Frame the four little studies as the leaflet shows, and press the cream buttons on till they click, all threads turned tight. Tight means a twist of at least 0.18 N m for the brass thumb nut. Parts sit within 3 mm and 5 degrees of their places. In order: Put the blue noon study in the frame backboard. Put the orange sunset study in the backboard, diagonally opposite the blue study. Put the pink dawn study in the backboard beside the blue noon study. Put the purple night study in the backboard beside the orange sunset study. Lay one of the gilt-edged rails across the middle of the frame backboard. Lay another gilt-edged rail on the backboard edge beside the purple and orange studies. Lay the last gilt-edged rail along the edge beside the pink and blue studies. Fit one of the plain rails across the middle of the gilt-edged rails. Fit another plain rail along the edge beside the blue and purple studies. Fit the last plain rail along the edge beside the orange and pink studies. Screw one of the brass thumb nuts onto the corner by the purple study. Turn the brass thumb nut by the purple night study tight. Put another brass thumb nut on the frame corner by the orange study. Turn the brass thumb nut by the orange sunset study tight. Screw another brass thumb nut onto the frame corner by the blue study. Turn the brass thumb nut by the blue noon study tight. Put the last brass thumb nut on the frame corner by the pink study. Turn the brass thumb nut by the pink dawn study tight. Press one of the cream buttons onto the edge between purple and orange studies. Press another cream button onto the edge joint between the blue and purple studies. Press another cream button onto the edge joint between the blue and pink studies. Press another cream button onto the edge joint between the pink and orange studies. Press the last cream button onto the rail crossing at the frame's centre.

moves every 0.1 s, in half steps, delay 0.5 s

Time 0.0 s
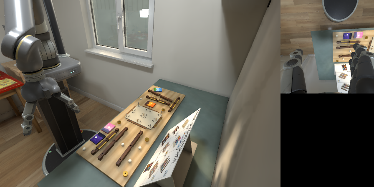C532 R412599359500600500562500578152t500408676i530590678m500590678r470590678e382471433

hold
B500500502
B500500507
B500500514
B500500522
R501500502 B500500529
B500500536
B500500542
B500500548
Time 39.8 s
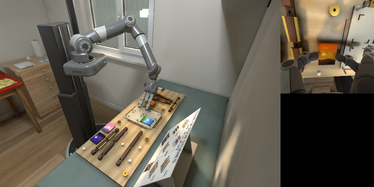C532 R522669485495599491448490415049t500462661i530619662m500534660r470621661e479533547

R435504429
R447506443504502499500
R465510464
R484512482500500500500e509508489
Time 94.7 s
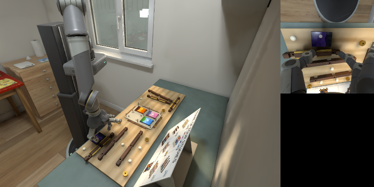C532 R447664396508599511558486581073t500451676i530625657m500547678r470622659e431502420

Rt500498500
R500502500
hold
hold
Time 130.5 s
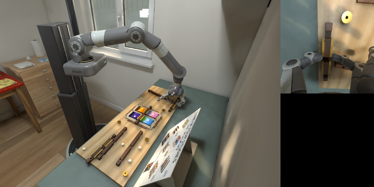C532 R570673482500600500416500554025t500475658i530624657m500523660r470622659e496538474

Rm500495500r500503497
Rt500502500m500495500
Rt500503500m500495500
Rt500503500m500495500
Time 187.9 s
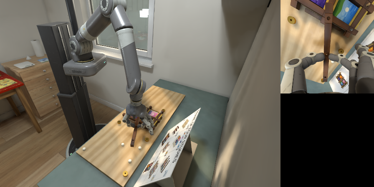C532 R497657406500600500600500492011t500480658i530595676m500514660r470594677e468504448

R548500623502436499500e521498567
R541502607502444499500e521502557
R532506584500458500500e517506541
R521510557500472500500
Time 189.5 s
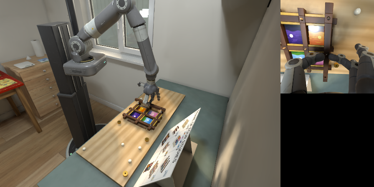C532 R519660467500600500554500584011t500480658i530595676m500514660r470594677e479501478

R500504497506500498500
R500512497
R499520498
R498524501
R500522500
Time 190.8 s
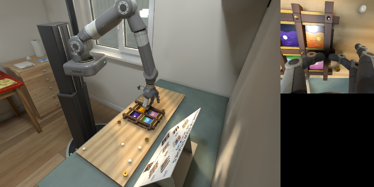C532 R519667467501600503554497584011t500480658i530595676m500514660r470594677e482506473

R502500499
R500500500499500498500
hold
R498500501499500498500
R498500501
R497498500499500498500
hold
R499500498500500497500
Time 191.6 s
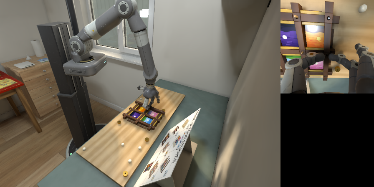C532 R519667467502600502554497584011t500480658i530595676m500514660r470594677e482506473

R500500497
R500500497499500498500
R502500499
hold
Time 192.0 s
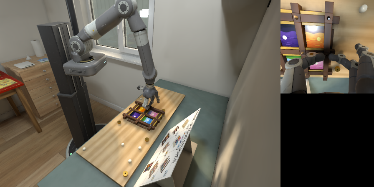C532 R519667467503600502554497584011t500480658i530595676m500514660r470594677e482506474

R500500500
hold
hold
hold
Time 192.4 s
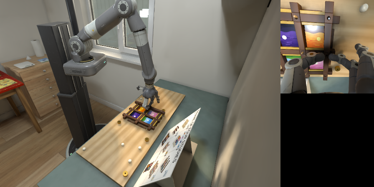C532 R519667467504600501554497584011t500480658i530595676m500514660r470594677e482506474

R500498500
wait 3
R500504500498500501500
R500506500497500503500
R501508502496500501500
R501508502496500501500
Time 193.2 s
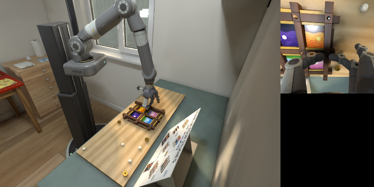C532 R519667467504600501554497584011t500480658i530595676m500514660r470594677e482506474

R498504501
hold
hold
hold
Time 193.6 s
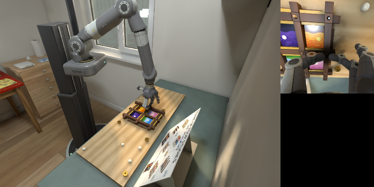C532 R519668466503600500554498584011t500480658i530595676m500514660r470594677e482506475

hold
R500502500
R500504500
R500504500
R500504500
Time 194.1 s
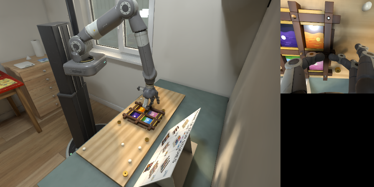C532 R519669467503600498554500584011t500480658i530595676m500514660r470594677e484507478

hold
hold
hold
Rt500503499m500496499
Rt500500499m500499500
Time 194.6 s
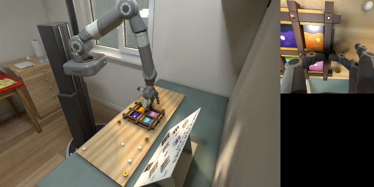C532 R519670467503600498554500584011t500480658i530595676m500514660r470594677e484508478

Rt500498500m500502500
Rt500497500m500503500
Rt500498500i500505497m500504500r500506497
Rt500499500i500517491r500517491
Rt500501500i500517491r500517491
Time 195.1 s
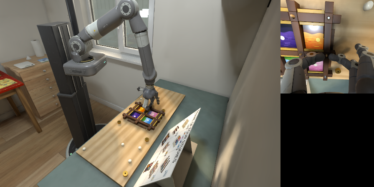C532 R519670467503600498554500584011t500480658i530595676m500514660r470594677e484508478

Ri500516490r500516490
Ri500511491r500514490
Ri500509492r500512491
Ri500508493r500508493
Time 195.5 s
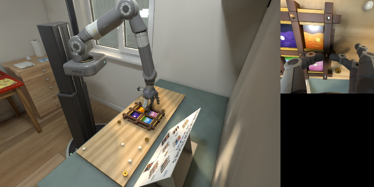C532 R519670467503600498554500584015t500478658i530596676m500517660r470595676e484508478

Ri500506495
Rr500503497
R500494500t500494500m500507500r500505496
R500482500
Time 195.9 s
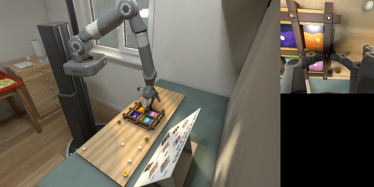C532 R519670467503600498554500584016t500479658i530616664m500518660r470616664e484508478

R499466498r500503497
R495450497500496500500t500497500
R481452487501488502500
R459472475500476503500
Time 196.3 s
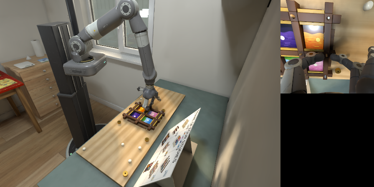C532 R519670467503600498554500584016t500479658i530624657m500518660r470621660e484508478

R433492458500458503500
R407500443501442502500
R388500431501432502500
R381500426500426503500
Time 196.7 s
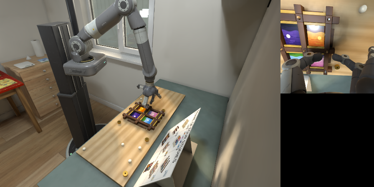C532 R519663466503600498553500585028t500474658i530624657m500525660r470625657e480502478

R383504427500424503500
R381510429500426503500
R393512437500434503500
R414514448500446503500
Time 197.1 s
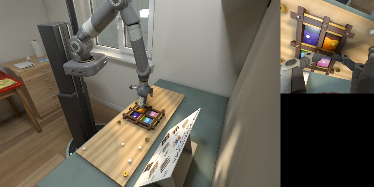C532 R505659458502600499524500597029t500473658i530624657m500525660r470625657e472496467

R443516465498464504500
R470514481498482501500
R488510492498494501500
hold
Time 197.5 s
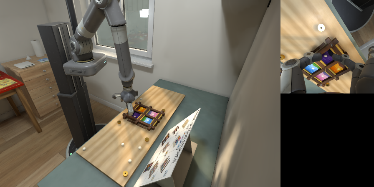C532 R479660441501600500467500595029t500473658i530624657m500525660r470625657e459494448

R502502499
hold
R500500500500500500500
hold
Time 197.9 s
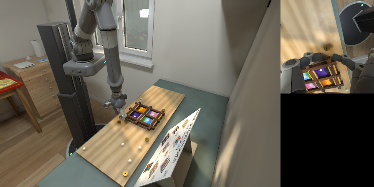C532 R465663433500600500441500580029t500473658i530624657m500525660r470625657e454496440

hold
R502504499
R502510499
R502522499
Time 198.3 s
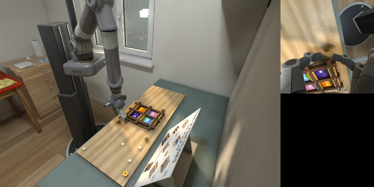C532 R465664433500600500440500580029t500473658i530624657m500525660r470625657e455497440

R501534502
R501540502
R500538500
R500526500
R500514500
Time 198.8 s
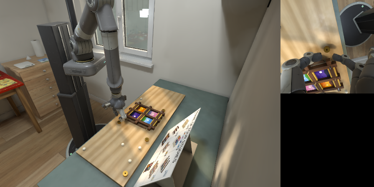C532 R465665432500600500440500580029t500473658i530624657m500525660r470625657e456498440

hold
hold
hold
Rt500506500m500494500
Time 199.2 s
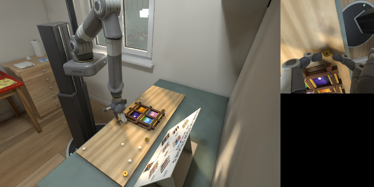C532 R465673433500600500440500580029t500473658i530624657m500525660r470625657e463505439

hold
hold
Rt500503500m500494500
Rt500498500m500498499
Rt500501499i500498502m500494497r500497503
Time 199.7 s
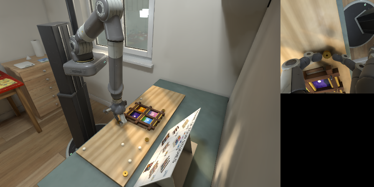C532 R465675433500600500440500580029t500473658i530624657m500525660r470625657e465507439

R500502500t500503498i500496504m500494497r500495504
Ri500495505r500495505
Ri500495504
Ri500499501r500497503
Rr500498501
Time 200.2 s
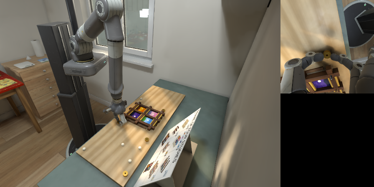C532 R465675433500600500440500580019t500477658i530624657m500519661r470625657e465507440

R500498500r500500499
R500492500r500501499
R500478500r500499501
R500456500t500504498m500494498r500497502
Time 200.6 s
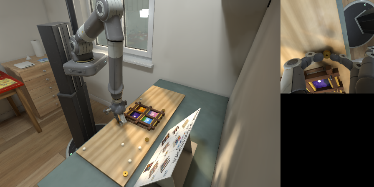C532 R465675433500600500440500580018t500477658i530619662m500518660r470620661e465507440

R500442500t500505498i500499501m500493497r500496503
R501438502500498500500
R510450515500490500500t500506497i500498501m500491496r500498502
R525474531500478500500t500507497i500498501m500490496r500497502
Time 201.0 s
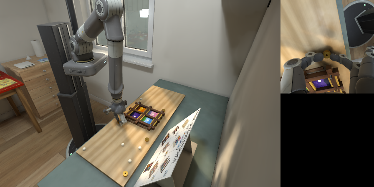C532 R465674433500600500440500580018t500477658i530620661m500518660r470619662e464506440

R538496546501468502500
R546510555501460502500t500508496i500494504m500489494r500497502
R540512548500466500500t500508496i500493505m500487494r500498502
R525508531500478500500
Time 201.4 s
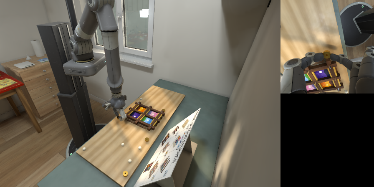C532 R465663433500600499440500580017t500477658i530620662m500518660r470615664e454496441

R510504515502490499500t500509495i500496503m500486492r500497502
Rt500510495i500497502m500485492r500499500
R498500501
R500498503500500500500i500497502m500483491r500498501
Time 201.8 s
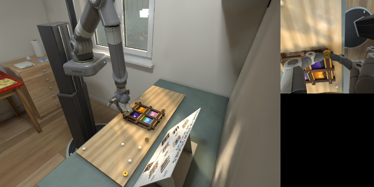C532 R473660442499600500423500564017t500478658i530616664m500518661r470612667e458494447

Rt500511494i500497502m500483490r500496502
hold
Rt500512493i500497501m500481489r500496502
Ri500514490r500512492
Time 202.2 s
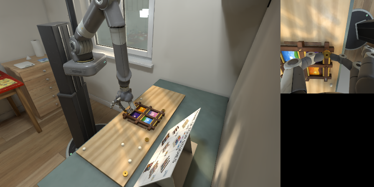C532 R476662446500600500417500556017t500478658i530610668m500518661r470609669e461495450

R500500500i500514490r500514490
Ri500514490r500514490
Ri500510492r500509493
Ri500507494r500506495
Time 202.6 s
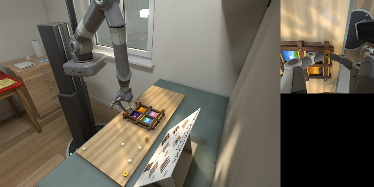C532 R476661447500600500417500556017t500478658i530607670m500518661r470606670e461495450

Rr500505496
Ri500501499
hold
hold
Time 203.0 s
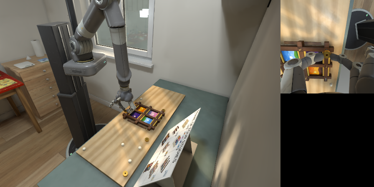C532 R476661446500600500417500556017t500478658i530619661m500518661r470618662e461495450

R500500500
hold
hold
R503502500
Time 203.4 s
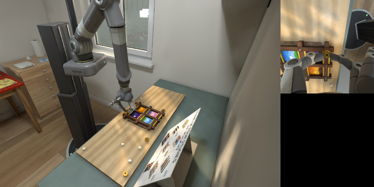C532 R476661446500600500417500556017t500478658i530624658m500518661r470626656e461495450

R504508502
R503514500
R502518499
R500516500
R500510500
Ri500502498
R500508500
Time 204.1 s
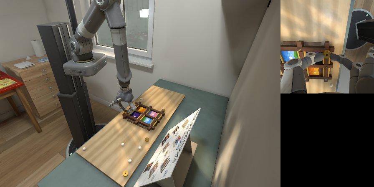C532 R476663447500600500417500556017t500478658i530625656m500518661r470626656e462495450

hold
hold
Rm500482491
R502506499
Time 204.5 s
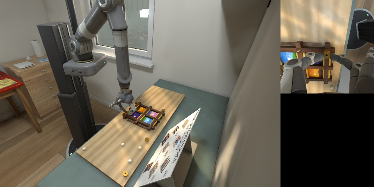C532 R477665447500600500417500556017t500477658i530625656m500518660r470626656e465498451

hold
R501506502
R500506503
hold
R498506501
R497506500
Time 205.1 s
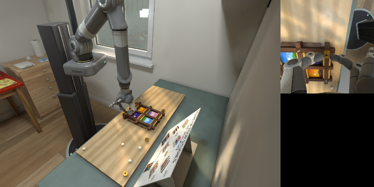C532 R477665446500600500417500556017t500477658i530625656m500518660r470626656e465498451

R499506498
hold
R502506499
hold
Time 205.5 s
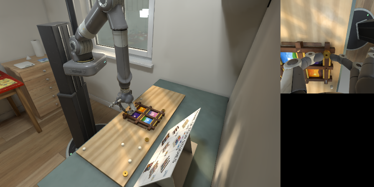C532 R477665447500600500417500556017t500477658i530625656m500517660r470626656e465498451

R500506500
hold
hold
R500500500
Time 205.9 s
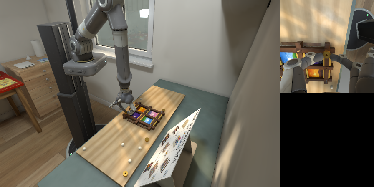C532 R477665446500600500417500556017t500477658i530625656m500517660r470626656e465498451

R500496500
R500492500
R498488501
hold
hold
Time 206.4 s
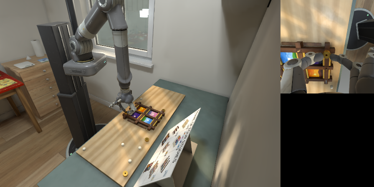C532 R477665447500600500417500556017t500477658i530625656m500517660r470626656e465498451

hold
hold
hold
R502500499
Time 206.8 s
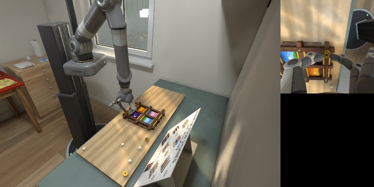C532 R476663447500600500417500556017t500477658i530625656m500518660r470626656e463496451

R503504500
R501508502
R500512500
R499512498
R500508500
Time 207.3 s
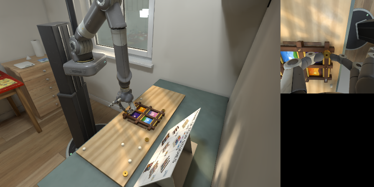C532 R477663447500600500417500556017t500477658i530625656m500518660r470626656e463496450

hold
hold
hold
R502506499
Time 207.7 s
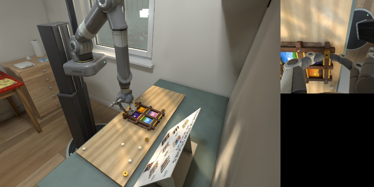C532 R477665447500600500417500556017t500477658i530625656m500518660r470626656e465497451

hold
R501506502
R500506503
R497506503
hold
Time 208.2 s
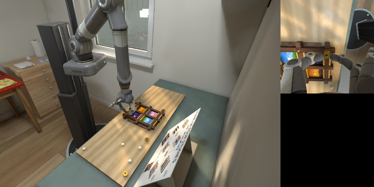C532 R477665447500600500417500556017t500477658i530625656m500518660r470626656e465498451

R497506500
R497506497
hold
R502506499
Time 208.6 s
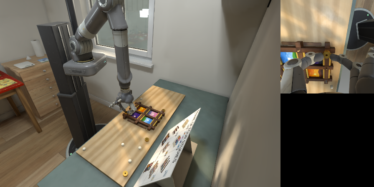C532 R477665447500600500417500556017t500477658i530625656m500518660r470626656e465498451

hold
hold
R500506500
hold
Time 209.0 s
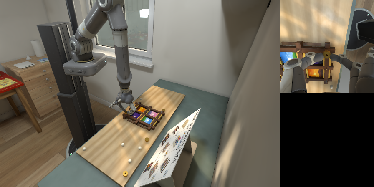C532 R477665447500600500417500555017t500477658i530625656m500518660r470626656e465498451

hold
R500502500
R500496500
R500492500
R498490501
hold
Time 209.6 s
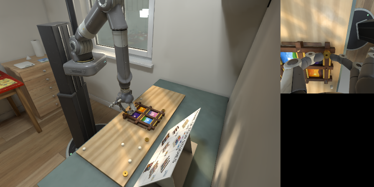C532 R477665447500600500417500556017t500477658i530625656m500518660r470626656e465498451

R500496500
hold
hold
hold
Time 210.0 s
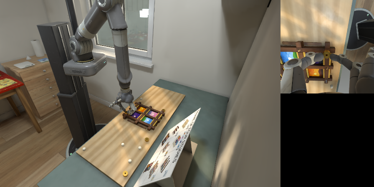C532 R477664447500600500417500556017t500477658i530625656m500518660r470626656e464497451

R500502500
R500504500
R500508500
R500512500
